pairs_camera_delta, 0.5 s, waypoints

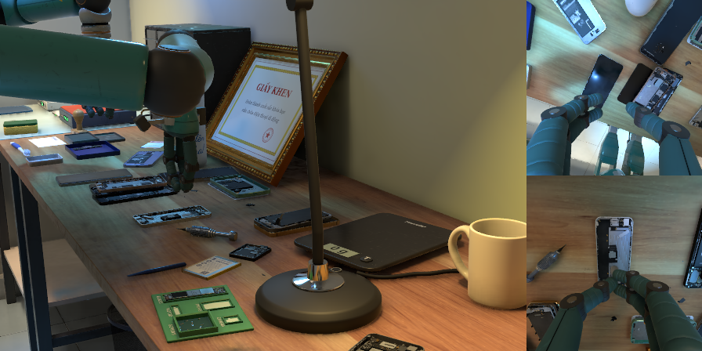R -141 13 1300, 3 97 25, -50 -20 84, 0, tips 0 -4 145, 12 6 146, -12 6 146. L -340 -138 1533, 2 97 24, 73 15 -67, 32, tips 0 25 145, 12 -24 146, -12 -24 147. Base. Camera 391, -2 -97 -25

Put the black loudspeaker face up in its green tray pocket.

R: position x=-24 y=+38 z=-6 rotation rx=+0.0 ry=-2.0 rz=-0.5 grip=+12 thumb thumb_x=+0 thumb_y=-12 thumb_z=+0 index index_x=+0 index_y=+8 index_z=+0 middle middle_x=+0 middle_y=+8 middle_z=+0 | L: grip=+1 thumb thumb_x=+0 thumb_y=+0 thumb_z=+0 index index_x=+0 index_y=+0 index_z=+0 middle middle_x=+0 middle_y=+0 middle_z=+0 | base forward=+0 left=+0 turn_left=+0.0
